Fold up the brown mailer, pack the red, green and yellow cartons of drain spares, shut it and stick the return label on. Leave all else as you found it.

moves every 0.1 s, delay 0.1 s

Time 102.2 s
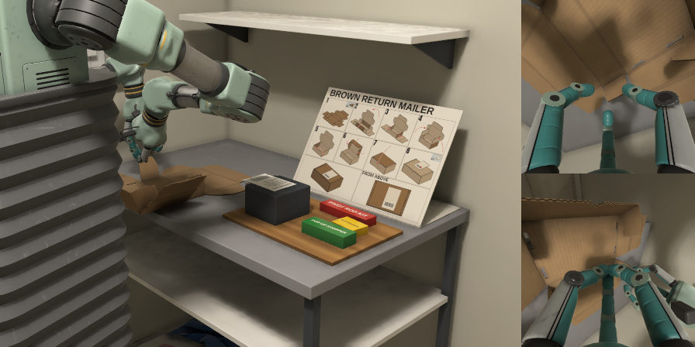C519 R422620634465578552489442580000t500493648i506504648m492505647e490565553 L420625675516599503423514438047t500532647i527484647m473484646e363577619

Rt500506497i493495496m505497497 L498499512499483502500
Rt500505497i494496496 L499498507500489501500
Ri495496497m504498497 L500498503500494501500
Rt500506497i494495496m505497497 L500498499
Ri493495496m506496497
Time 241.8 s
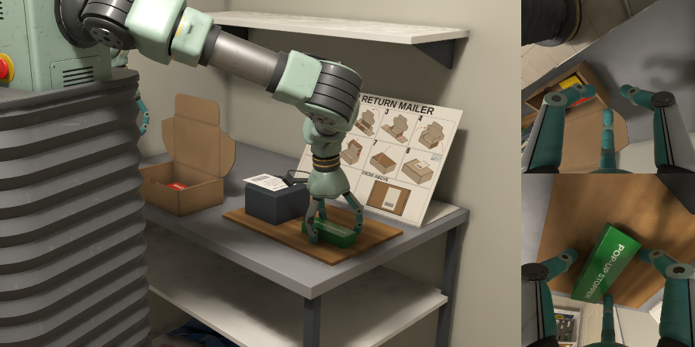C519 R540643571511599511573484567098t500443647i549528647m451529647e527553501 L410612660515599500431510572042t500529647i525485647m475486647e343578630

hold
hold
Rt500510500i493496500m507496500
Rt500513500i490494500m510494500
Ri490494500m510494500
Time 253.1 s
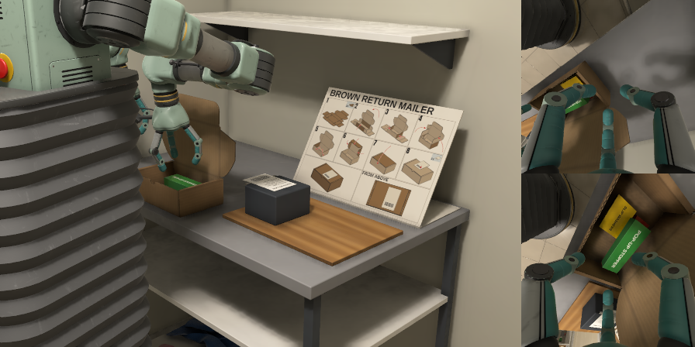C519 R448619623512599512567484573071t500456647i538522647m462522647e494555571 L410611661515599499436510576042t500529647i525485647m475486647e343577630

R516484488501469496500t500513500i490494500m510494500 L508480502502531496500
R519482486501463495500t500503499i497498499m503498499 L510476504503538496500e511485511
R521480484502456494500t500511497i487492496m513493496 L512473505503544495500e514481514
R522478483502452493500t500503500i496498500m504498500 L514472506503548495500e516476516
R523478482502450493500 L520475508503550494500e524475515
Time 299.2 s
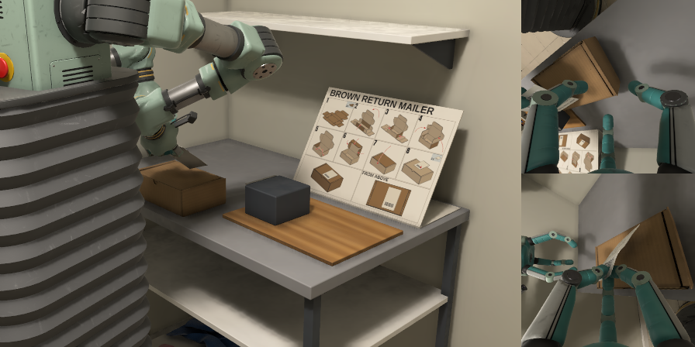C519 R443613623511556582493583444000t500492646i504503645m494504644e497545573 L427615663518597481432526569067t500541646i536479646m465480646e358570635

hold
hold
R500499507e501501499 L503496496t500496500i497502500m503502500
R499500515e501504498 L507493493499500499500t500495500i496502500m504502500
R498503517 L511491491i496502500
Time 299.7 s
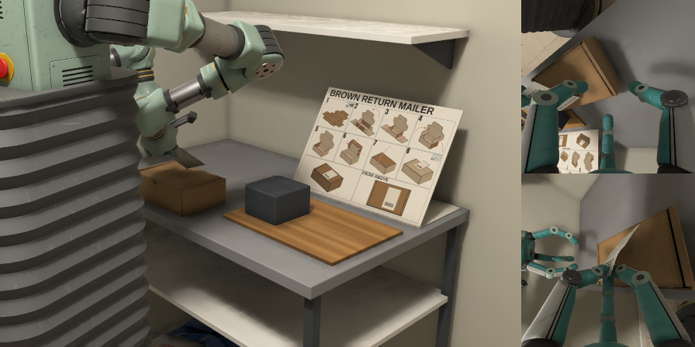C519 R442613624509556582494583444000t500492646i504503645m494504644e497545572 L427615663518597481432526569066t500541646i535479646m465480646e358570635

R498505512 L512491491498501499500t500495500i496502500m504502500
R498509503 L513492491499501499500t500495500i496503500m504502500
R498513495 L512493490498500498500t500495500i496503500m504502500
R499515490 L513494489t500495500i496502500m504502500
R499514489e502519490 L514496488498500499500t500495500i496502500m504502500
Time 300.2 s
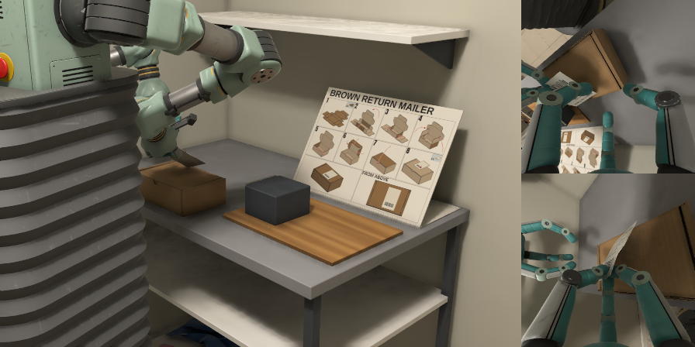C519 R441616629509556582494583444000t500492646i504503645m494504644e496548572 L432612660520596479433529569051t500533646i529483646m471483646e361569635

R499513489e503521487 L519502485t500495500i496502500m504502500
R499513490e503520487 L524510480497501500500t500495500i496502500m504502500
R499513492 L532520473497501500500t500495500i496502500m503502500
R499514493 L537527468496501501500t500495500i496502500m503502500
R500514494 L538529467496500501500t500495500i496502500m503502500
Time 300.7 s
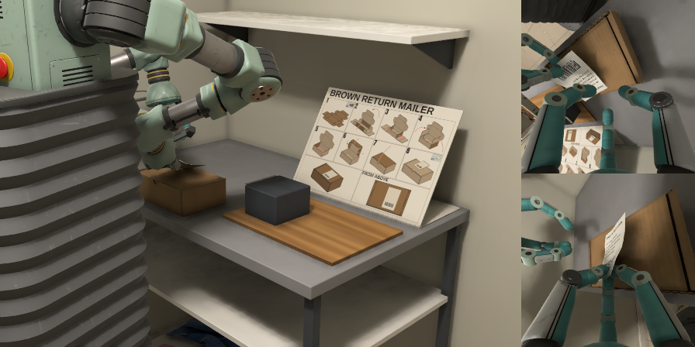C519 R441622625509556582494583444000t500492646i504503645m494504644e496557567 L441614653521595476434532568038t500525646i524486646m476486646e368571633

R499514493 L534526471497500501500t500495500i496502500m503502500
R499511495 L524520478498500501500t500495500i496503500m503502500
R499508496e500509494 L515516486t500496500i496503500m503502500
R499504498 L506513493499500500500t500495500i496503500m504502500
L502512496t500496500i496502500m504502500
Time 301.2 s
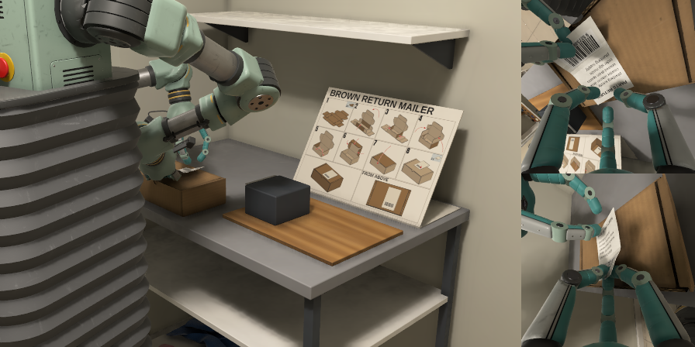C519 R441628623509556582494583444000t500492646i504503645m494504644e495561565 L454625642519594471434534567025t500518646i518489646m480488646e381574625

L500512498t500496500i496502500m504502500
L500511499t500495500i496502500m504502500
Lt500497501i496502500m504502500
L500505498t500499502i496503500m504502500
Rm515492490 Lt500500502i496503500m504503500
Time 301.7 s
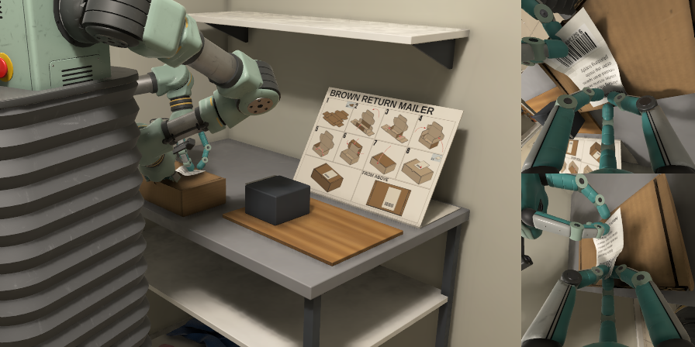C519 R441629623509556582494583444000t500492646i504504645m493504644e496562564 L454630642519594471434534567010t500506644i513492647m486491646e382575624

Rt500509495i489492492m509495494 Lt500500503i496503500m504503500
Lt500500503i495503500m504503500
Li495503499m504503500
L499503497i494504499m505503500
L499503497m505503499
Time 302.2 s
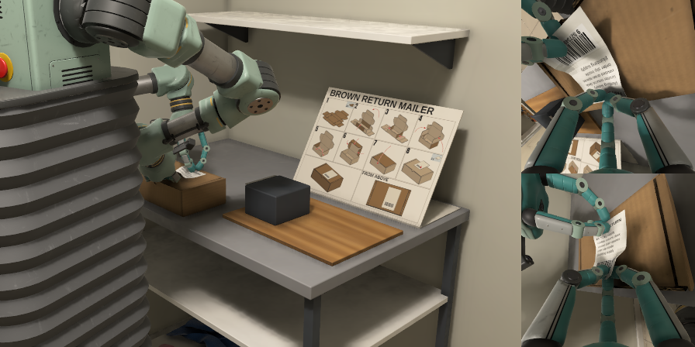C519 R441629623509556582494583444000t500492646i504505645m493504644e496562564 L455630642519594471434534567001t500502646i510494648m490494647e382575624

R500500500 Li494504498m506504499
Lt500497499i491506495m507504496
Lt500489493i480512486m518511488
R500499500 Lt500481487i471517476m527516478
Lt500480487i471518476m527517478
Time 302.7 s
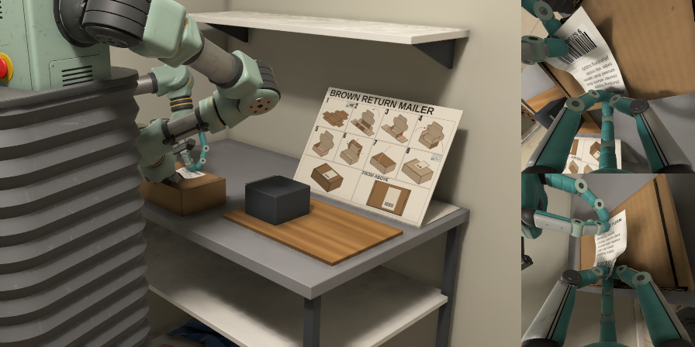C519 R441629623509556582494583444000t500492646i504505645m493504644e496562564 L455630642520594471434535567000t500502646i508495648m492494647e382575624

Lt500485491i476515482m522514484
Lt500489494i482513487m517511489
L497498497t500493496i487510491m511508493
L497491497t500496499i491507495m507505496
L496486496t500496498
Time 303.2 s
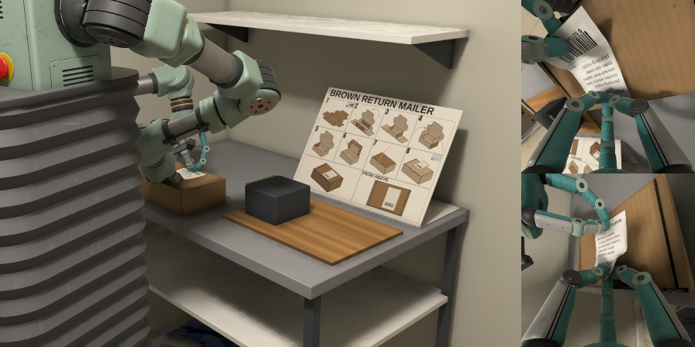C519 R441629623509556582494583444000t500492646i504505645m492503644e496562564 L455630642520594471434535567000t500502645i507494648m492495647e382575624

L494483494t500496498i490507494m508506495
L489488490t500495497i489508493m509506495
L483495484t500494496i488509492m511507494e483512498
L483503484t500493496i487509491m512507493
L488510489t500492495i486510490m513508492
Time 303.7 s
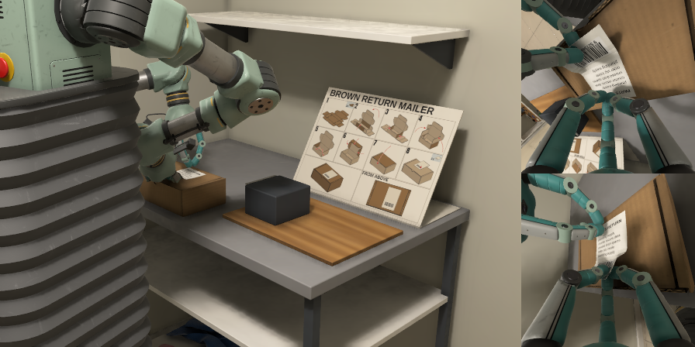C519 R441629623509556582494583444000t500492646i504505645m492503644e496562564 L452626639519594471434534567000t500503646i507495648m492495647e378576625

L495513495t500491495i485510490m513508491
L499514498t500490494i484511489m514509490
L500511499t500497498i492506495m507504496
Lt500499499i494504497m504503498
Rt500511494i487489490m512495493 Lt500491495i484510489m514509491
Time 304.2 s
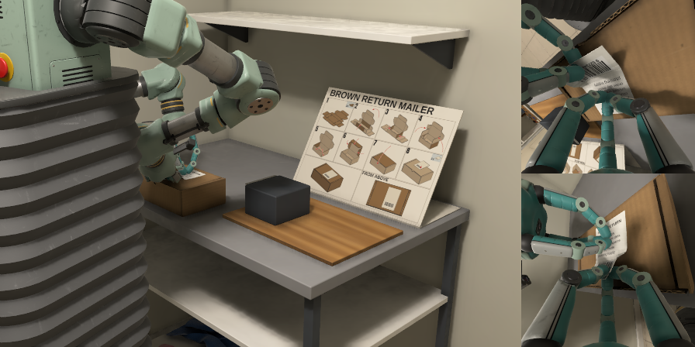C519 R441629623509556582494583444000t500492646i504505645m492503644e496562564 L449630637519594470434535567000t500503645i507495648m493495647e375580622

Rt500512493i485488489m514494492 Lt500488493i480512486m518511488
Rt500514492i483487487m516492490 Lt500487493i479513485m519512487
Lt500486492i478515484m519513486
Rt500511494i487490491m512494493 Lt500485491i477515483m520514485
R498496498t500504498i496497497m504498498 Li476516482m521514484
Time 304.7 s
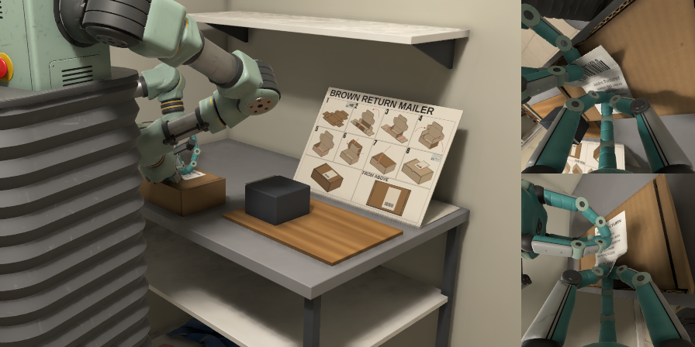C519 R441629623509556582494583444000t500493646i503505645m493503644e496562565 L450630637520594470434535567000t500502645i506494647m493494646e375580622

R498495497t500499500i501500500m499500500 Lt500484490i476516481m522515483
R496494495t500498500i502501500m498501500 Lt500483489i475517480m523515482
R495495492t500496500i502501500m497501500 Li474517479m524516481
R492496488t500495500i503501499m496501499 Lt500482488i473518478m524516480
R490497485t500489500i512504499m488505500 Lt500481488i472519477m525517480
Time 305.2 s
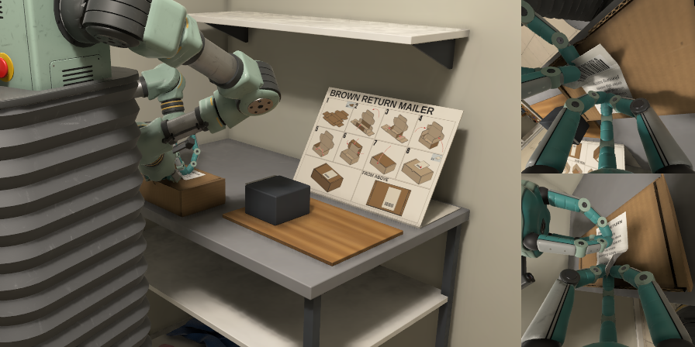C519 R441628622510556582494583444005t500490646i506508646m491506646e496563564 L450630637520593470434535567000t500502645i506494647m494494646e375580622

R488497484i513504500m486506500 Lt500481487i472519475m526518478
R487498482t500493501i510503501m486506501 Li471519475
R485498480i504501501m487504500 Lt500480486i471520474m526519477
R485498480m489502500
R491498487m501499500
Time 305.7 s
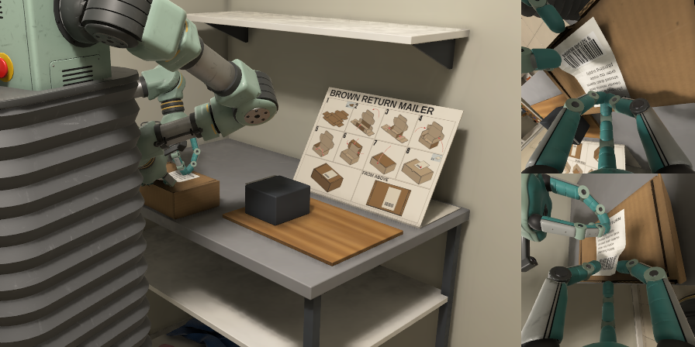C519 R436628615509556582494583444031t500479647i518511646m476514646e495567562 L450630637520593470434535567000t500501645i506494647m494493646e375580622

R496499494m507497501
hold
hold
hold
hold
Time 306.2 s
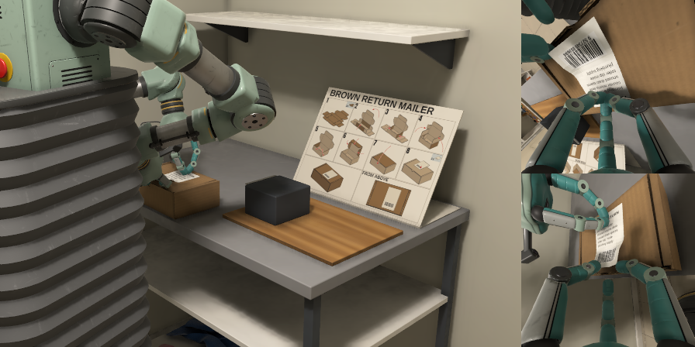C519 R434628613509556582494583444027t500479647i518511646m481511647e494570560 L450630637520593470434535567000t500501645i506494647m494493646e375580622

L499495498501502501500
L499487496501503501500
L495483493
L490484489
L481492482500501500500
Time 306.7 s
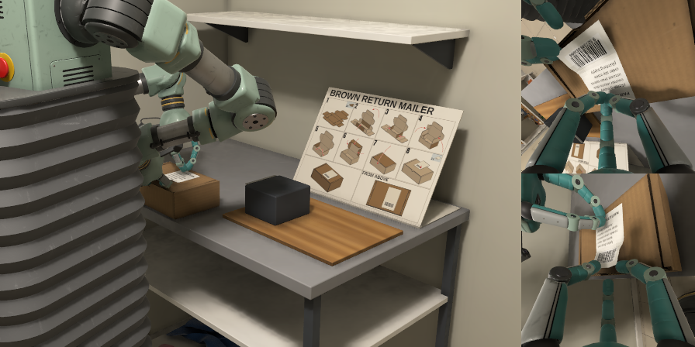C519 R435628613509556582494583444027t500479647i518511646m481511647e494570560 L449627635518594470436534568000t500501645i506494647m494494646e375579623

R499499498 L475499478
L480507481
L488512489
L496515496t500481486i471519474m526518477
L499514499t500486491i477515482m520514484e504508491
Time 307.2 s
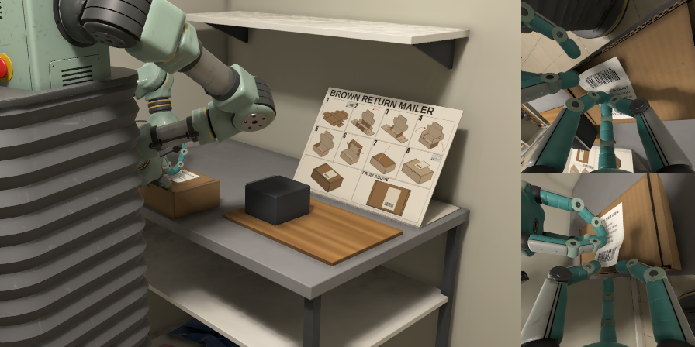C519 R434628613509556582494583444027t500479647i518511646m481511647e494570560 L442629629518594470436534569000t500501645i506494647m494494646e366583623

L500510499t500493495i485511489m512509491
Lt500500499i494505496m504504498
R499499497 Lt500492495i484511489m513510491
R498499495 Lt500484489i475517479m523515482
R497499492 Lt500480487i471519475m526517478
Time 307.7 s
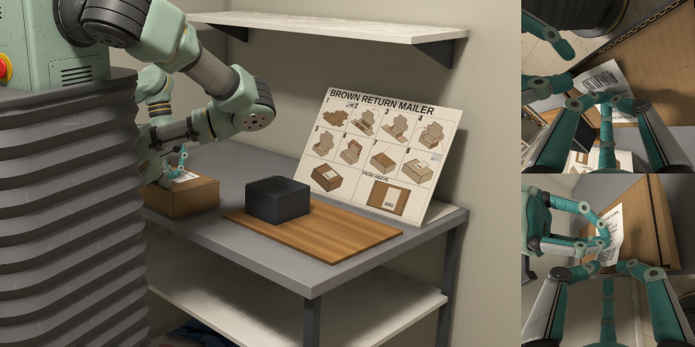C519 R434628613509556582494583444027t500479647i518511646m481511647e494570560 L442631629519594470436535569000t500502644i506494647m494493646e366585621

R497499491 Lm526518478
R497499490
R497499489
R496499487 Li471520475m526519478
R496499487e499505496
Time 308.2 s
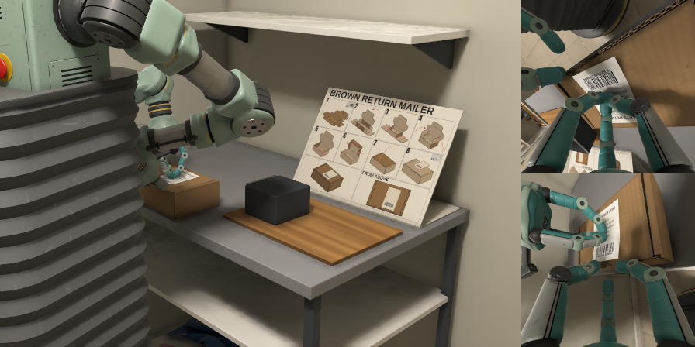C519 R433628609509556582494583444027t500479647i518511646m481511647e494572558 L442631629519593470436535569000t500501644i506494647m494493645e367585621

R497499491
R498499495 Lt500480487
hold
hold
hold
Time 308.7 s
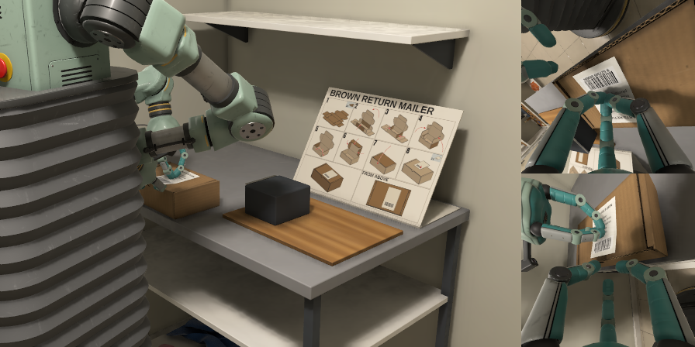C519 R432628606509556582494583444027t500479647i518511646m481511647e493574557 L442631629519594470436535569000t500501644i506493647m494493646e367585621

R503492496t500496500i504501500m497502500 L499495499
R506486494t500488500i511506500m490506500 L499487498
R511480492499501501500t500480500i517509500m483510500 L497483497
R513479492497503503500m486508500 L494483494
R515480493494507505500i509505500 L489491490
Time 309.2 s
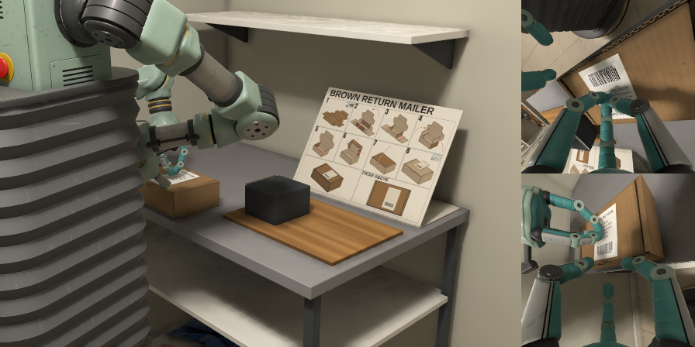C519 R435624604509557582493582444053t500464647i530517647m470517647e496573555 L442627629518594470436534569000t500501645i506494647m494494646e366584622

R518482495490510507500 L487498487
R521483496487512509500e518482496 L489507490
R523484497486513510500e520477498 L494512494
R523484497485514511500 L498513498t500481486m526518477
R523484497485514511500 L500511499t500486490i478515482m520514484
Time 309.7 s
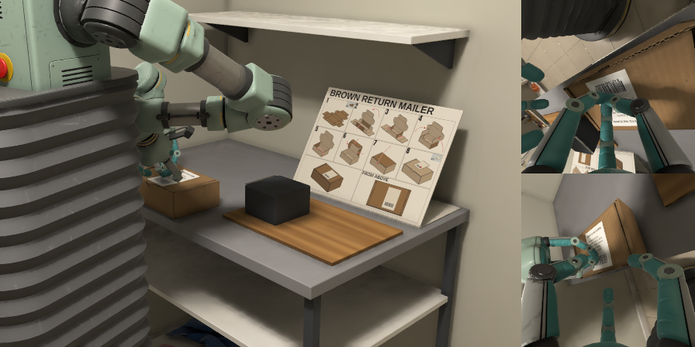C519 R443617602513570570475571434066t500458647i535520647m465521647e503568553 L438629625518594470436534569000t500501645i506494647m494494646e361585622

R523484496485514511500 L500506499t500493495i485511489m512509491
R523484496485514511500 L499501499t500499499i494505496m504504497
R523484496485514511500 L499494499t500492495i485511489m513510491
R523484497484514511500 L498487499t500483489i475516479m523515482
R523484497485514511500 L497483498
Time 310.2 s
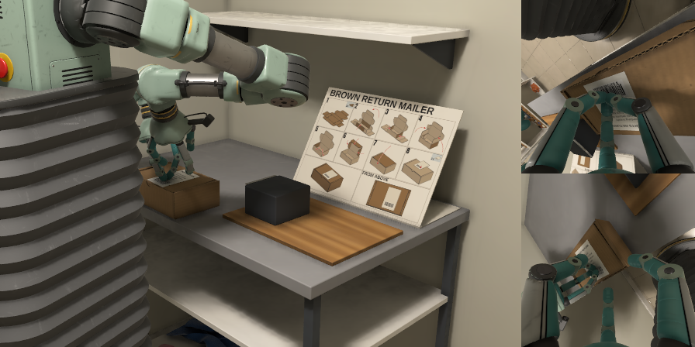C519 R453611600513586549451549428066t500458647i535520647m465521647e511556551 L438630625518594470436534569000t500503645i506494647m494494646e361586621

R521484497486513510500 L495485495t500482488i474517478m524516480e497497504
R518487497488511508500 L491492491t500481488i473518477m524516480
R513489497491508506500 L488499489t500480487i472518476m525517479
R508493498 L490507491t500479487i471519475m526518478
R503496499498502502500 L494512495
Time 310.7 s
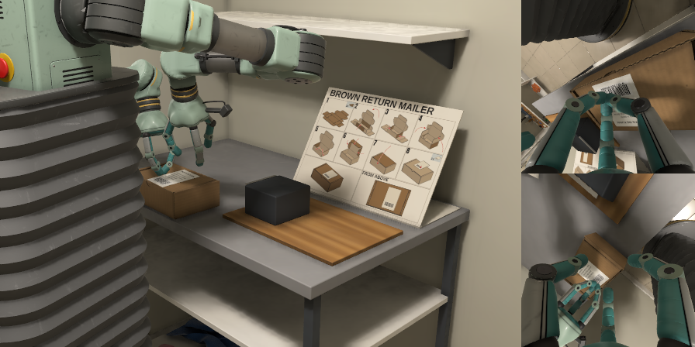C519 R461606599508595531434529430066t500458647i535520647m465521647e518544549 L435627623518594470436534569000t500502644i505494647m494494646e359585622

L498513498t500483489i474517479m523516481
L499511499t500489493i482513486m516511488
L500507499t500496497i490508493m508507495
L499501499t500501499i496504497m501502498
L499492499t500493495i486510490m512509492
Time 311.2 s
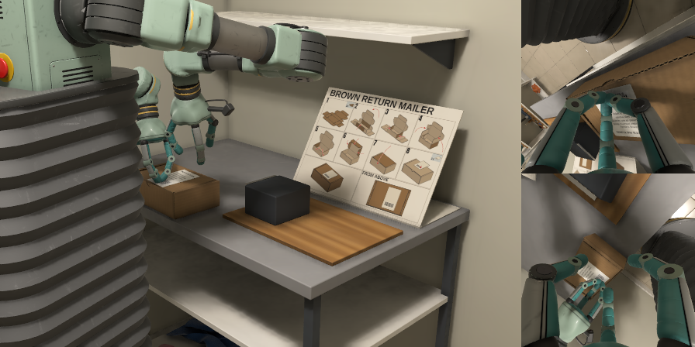C519 R462606599507595530433527431066t500458647i535520647m465521647e518543548 L435631622518594470436534569000t500502645i506494647m494493646e357588620

L499483500t500484490i475516480m522515483
L500476500t500479487i471518475m527517478
L499475500e502489510
L499483499i472518475e502493506
L499490499m526517478
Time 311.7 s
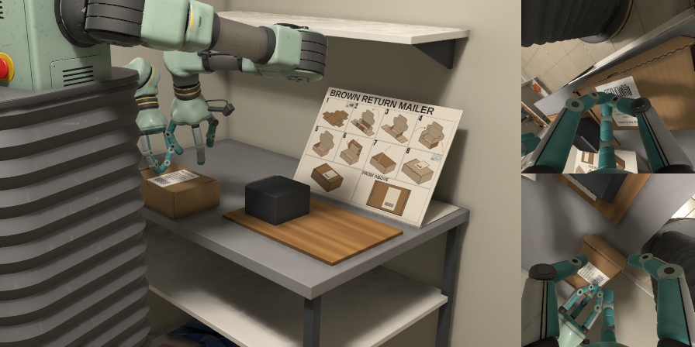C519 R462606599507595530433527431066t500458647i535520647m465521647e518543548 L435624622518594470436534569000t500502644i505494647m495494645e357585623

Lt500479487i471519475m526518478
hold
Lt500485491i478515483m520514485
L499499499t500492495i485511490m512509492
L497496503501500500500t500497496i490508491m508507493
L493492510502499500500t500514501i506498498m493498499
